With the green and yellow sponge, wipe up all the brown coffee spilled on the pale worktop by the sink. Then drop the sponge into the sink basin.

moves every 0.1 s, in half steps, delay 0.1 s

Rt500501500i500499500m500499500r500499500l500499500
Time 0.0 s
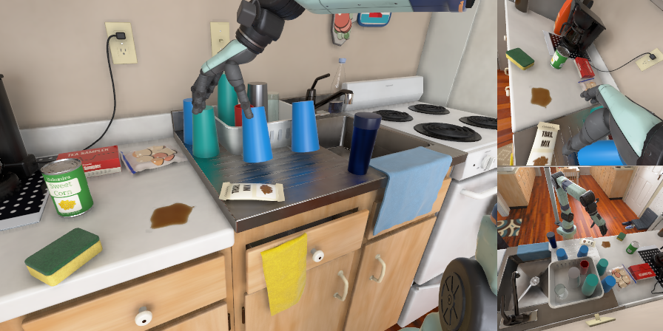C526 R485540386500600500406500535096t515488623i521606624m504606625r487607622l472604602e584490317

R487506490t500505501i500495501m500495500r500495500l500497502
R467516473500502500500i500495501
R437528451t500504501m501500500r500496500l500497502
R415540431500504500500t500501500m500498500
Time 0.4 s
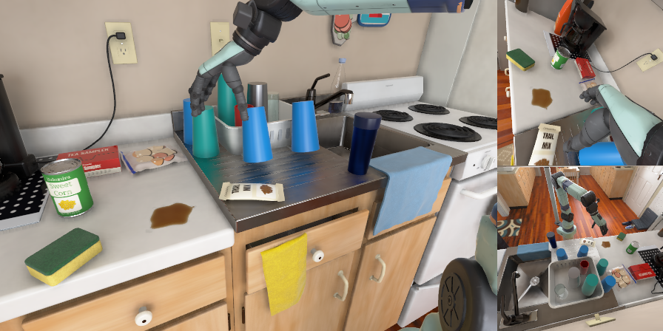C526 R482541384500600500407500536094t515493624i521601625m504602625r488602622l472602604e584490317

R398548416500504500500
R388552408500504500500
R384554407500506500500
R384554407
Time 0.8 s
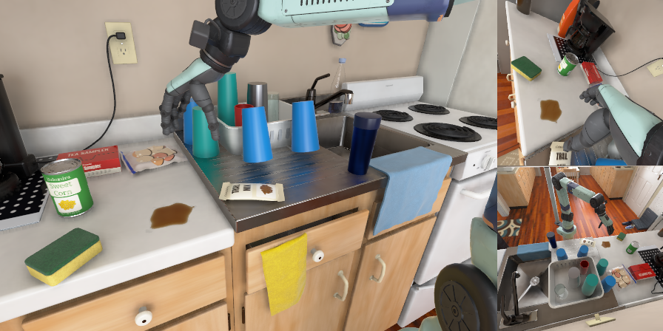C526 R468547372500600500407500538092t515493624i521600625m504601625r488601622l472600605e580490320

R384556407501506502500
R384554407
R383554405501504502500e414522544
R383554405501504502500e406526540
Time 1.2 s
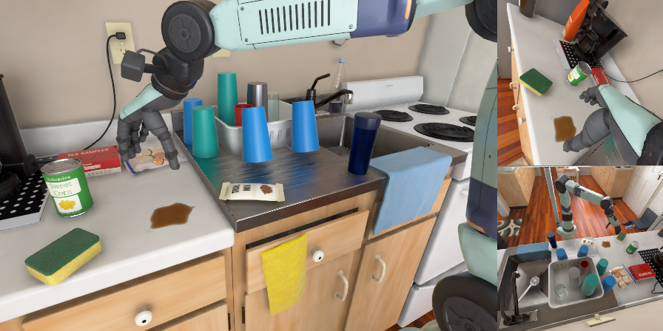C526 R450556358500600500408500540092t515493624i521600625m504600625r488601622l472600605e571492327

R383554405500506500500
R383556405
R391552412500504500500
R404546421501504502500
